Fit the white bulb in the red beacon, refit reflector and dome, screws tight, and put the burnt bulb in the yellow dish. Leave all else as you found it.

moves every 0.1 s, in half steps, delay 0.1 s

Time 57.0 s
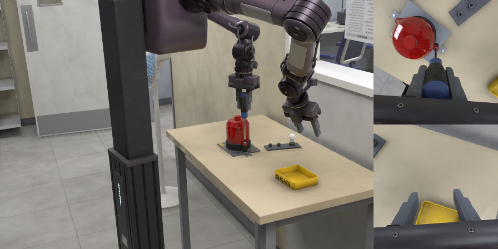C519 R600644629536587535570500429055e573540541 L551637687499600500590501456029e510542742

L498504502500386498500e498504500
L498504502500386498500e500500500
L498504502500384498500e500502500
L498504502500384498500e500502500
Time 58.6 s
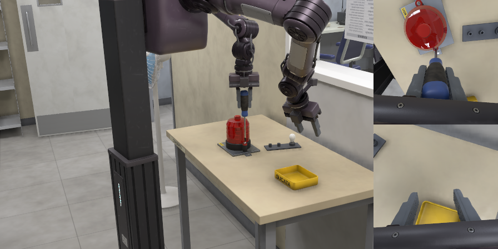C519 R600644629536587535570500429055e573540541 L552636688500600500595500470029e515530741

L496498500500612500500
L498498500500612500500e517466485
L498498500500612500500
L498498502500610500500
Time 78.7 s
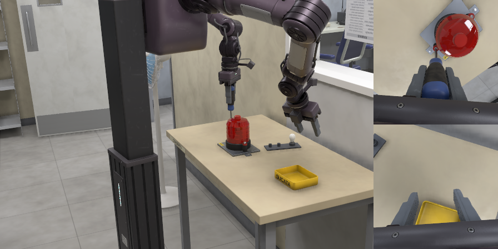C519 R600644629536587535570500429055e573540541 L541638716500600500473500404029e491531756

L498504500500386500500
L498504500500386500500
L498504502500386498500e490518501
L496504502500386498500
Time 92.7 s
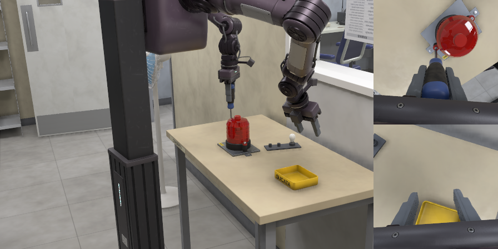C519 R600644630536587535570500429055e572540540 L541636716500600500440500420029e494524755

L496498500500612500500
L498500500500604500500e506494498
L498506500500564500500
L496514502500522500500
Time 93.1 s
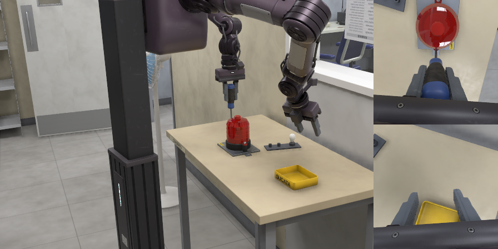C519 R600644629536587535570500429055e572540540 L541636716500600500402500478029e495523755

L498512500
L498504500
hold
hold
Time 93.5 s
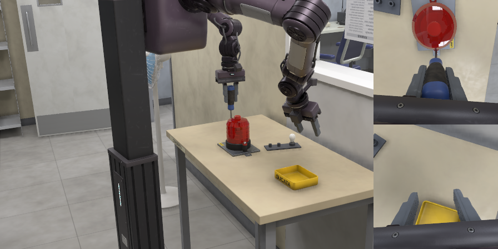C519 R600644629536587535570500429055e572540541 L541637716500600500402500480029e496523755

L498504502500452500500
L498504502500404500500
L496504502500388498500
L496504502500386498500
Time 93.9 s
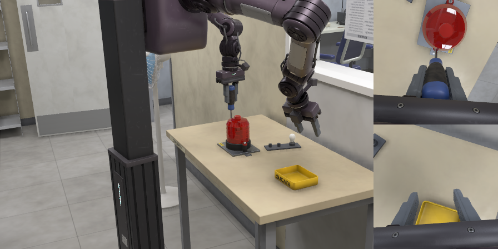C519 R600644629536587535570500429055e572540541 L541637716499600501428500431029e494527756

L496504502500386498500
L496504500500386498500
L498504500500386498500e492518501
L498504500500386500500
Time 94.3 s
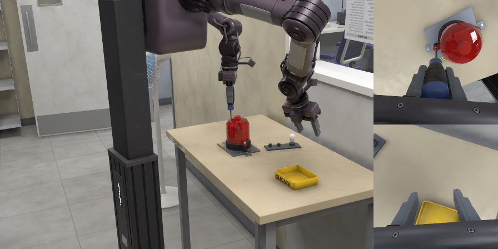C519 R600644629536587535570500429055e572540541 L541637716500600500494500400029e491532756

L498504500500386498500
L496504500500386498500
L496504502500384498500
L498504502500386498500
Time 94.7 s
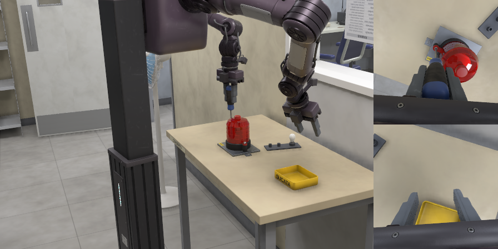C519 R600644629536587535570500429055e572540540 L541637716500600500579500438029e488537757

L498504502500386500500e494518498
L498504500500386500500
L498504500500386498500
L498504502500386498500
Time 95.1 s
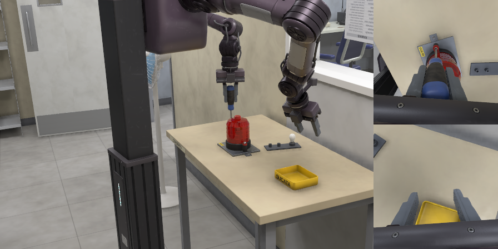C519 R600644629536587535570500429055e572540541 L541637716500600500598500519029e486541756

L498504502500386498500e494516498
L498504502500384500500
L498504502500386500500
L498504502500386500500e498510498
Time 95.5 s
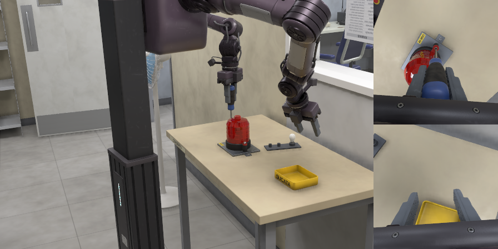C519 R600644629536587535570500429055e572540541 L541637716500600500559500581029e485543756

L496504502500386498500e504498498
L496504502500394498500
L496504502500434500500
L498504502500476500500
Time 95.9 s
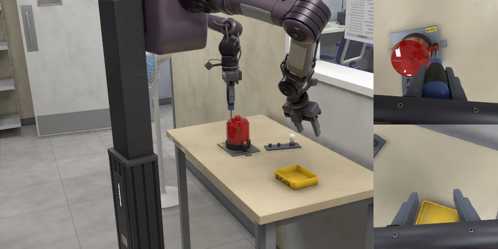C519 R600644629536587535570500429055e572540541 L541637716500600500482500598029e484545756

hold
hold
R496496504500498500500 L496492500e508484503
R493492508502496502500 L496476502e512468505
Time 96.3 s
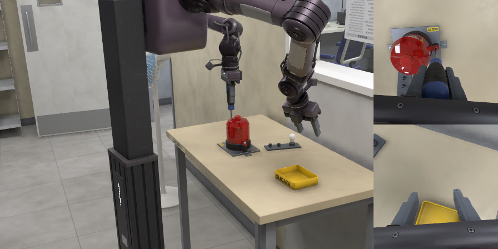C519 R600644630536587535570500429055e572540541 L541637716500600500480500598029e484545756

R489486511504490502500 L498454506e509452509
R483480515504486502500 L495438508e505442510
R479474518506480504500 L493428510500502500500e499434512
R478470522508474505500 L493426510498510498500e493432510
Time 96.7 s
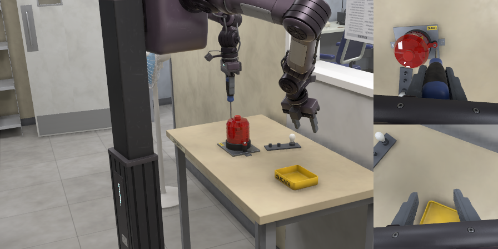C519 R597641633531586540576503435055e572539540 L541626717500600500480500598029e485535758

R476468522510470505500 L500434500492534495500e487448507
R476468524514468505500 L505444486489556491500
R476468524514468503500 L512456477487566487500
R478468522514468503500 L514466471487570485500
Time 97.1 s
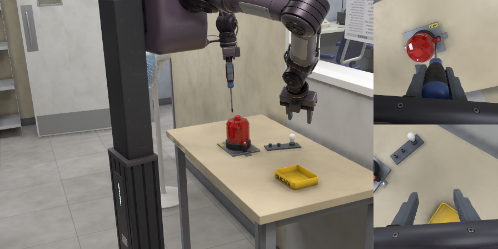C519 R593634638517583553589511455055e571536537 L542613716504600493511506599029e481524760

R478468520516468503500 L517474467489572483500
R478468520516468501500 L519480465492570479500e496492502
R478470520518470501500 L519484463492570477500e498492502
R479470518518470501500 L517486461492570475500e498504498
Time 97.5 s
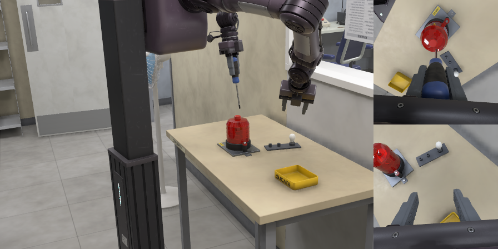C519 R588626643499575566597516483055e569534536 L547607708512597479568507573029e478521761

R479470518518470499500 L519490461494570473500e502512502
R478470520520470500500 L519494461494570471500e504510500
R478472520522470498500 L519494459496568468500e504506500
R478472520522472498500 L519496459497566466500e502504496
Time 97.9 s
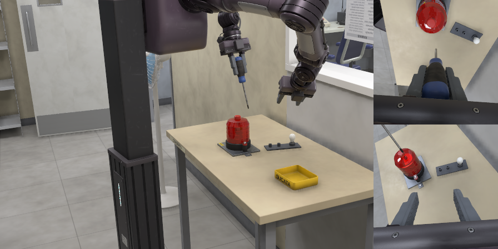C519 R583620648483564575598516508055e570533536 L552606699518593467595491528029e478523761

R477472518522474498500 L519500457499566464500
R478472520522474498500 L519500457501564462500
R478474522524474498500 L519500457501562460500
R478476522524474498500 L521504457501562460500
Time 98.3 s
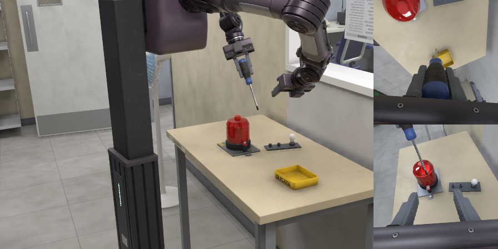C519 R579614652470553579595512528055e571534537 L556606690524587458594467486029e479524760

R476478522524478498500 L524508454503562456500
R478482522522482498500 L524508454503558454500e523508494
R480490521516484497500 L522510453503552456500
R483496519514488499500 L521512455505546460500
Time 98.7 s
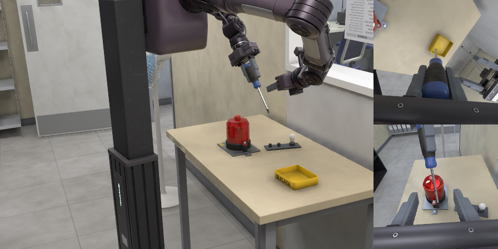C519 R575610656458540581589504544055e574537541 L562608680530579447563442448029e483527759

R487498513510494499500 L517514467504532470500
R491500509504496498500 L510510479501520482500
R494498506502498500500 L501504488501510492500
hold
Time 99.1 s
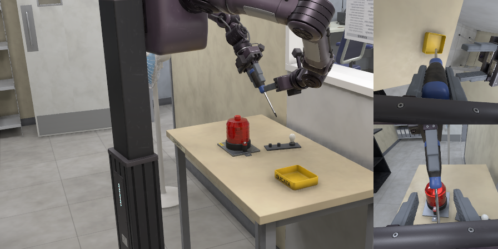C519 R573610659454535582587500549055e576539544 L565611673532575442537433435029e488530758

hold
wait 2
R498500500
hold
L498498502
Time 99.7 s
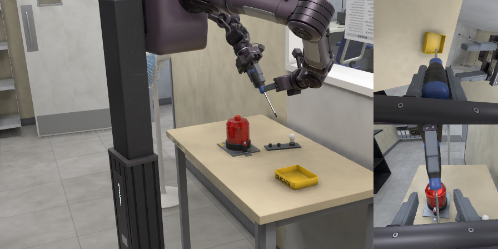C519 R573610659454535582587501549055e576539544 L565611673532575442537434435029e488530758

hold
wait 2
R493502508e507500511
R489504515e511504517
R482510527502500500500
